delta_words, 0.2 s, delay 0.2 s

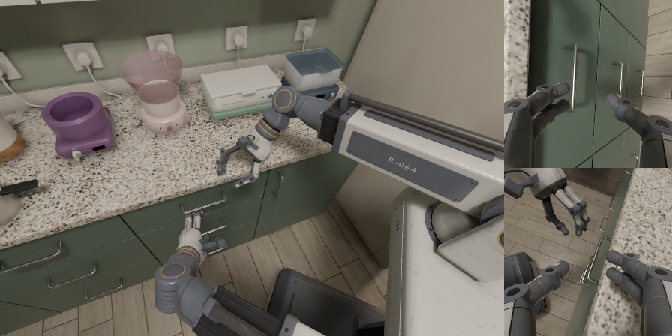R -18 541 367, -54 75 -37, -69 -16 70, 43, tips 0 -31 145, 12 29 147, -12 30 146. L -92 658 263, 7 68 73, 28 70 -66, 44, tips 0 31 145, 12 -30 147, -12 -30 146. Camera 797, 6 81 59, 100 -8 0

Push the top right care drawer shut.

done
